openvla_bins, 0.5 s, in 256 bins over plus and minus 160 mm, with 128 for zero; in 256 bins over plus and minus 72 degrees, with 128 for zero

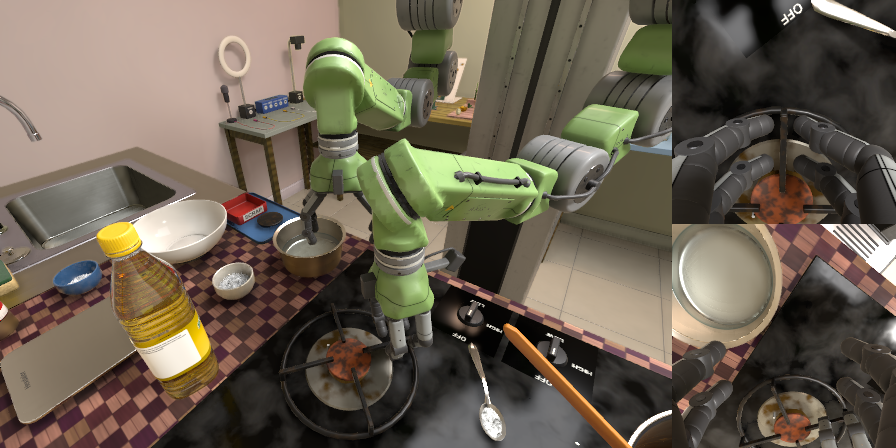R 13 13 558, 6 83 56, 100 -1 -8, 92, tips 18 -54 147, 18 54 147, -18 54 147, -18 -54 147. L 93 166 466, 10 82 56, 25 53 -81, 15, tips 18 15 147, 18 -16 147, -18 -16 147, -18 16 147. Base. Camera 444, -5 -83 -56

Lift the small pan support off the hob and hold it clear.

128 128 128 128 128 128 186 128 128 128 128 128 128 128 128 128 128 128 128 130 140 137 128 128 128 0 128 123 128 128 133 128 128 134 128 128 121 128 128 128 128
